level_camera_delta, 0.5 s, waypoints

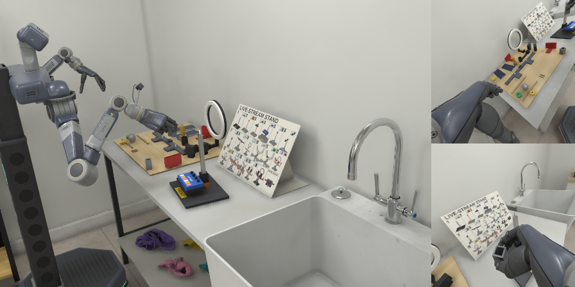R -230 579 1737, 44 70 57, 79 0 -61, 21, tips 15 29 124, 24 65 126, 6 65 126, -10 43 56, -22 42 51. L -707 535 2333, 2 98 -17, -100 0 -10, 96, tips 15 12 123, 21 -106 124, 4 -106 125, -13 -107 122, -28 -104 102. Base. Camera 828, -3 36 93, 100 8 0

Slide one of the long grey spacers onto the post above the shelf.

R568455407500549499486t502515496i499492498m499492497r500499500l500500500 L500500500 B500500500
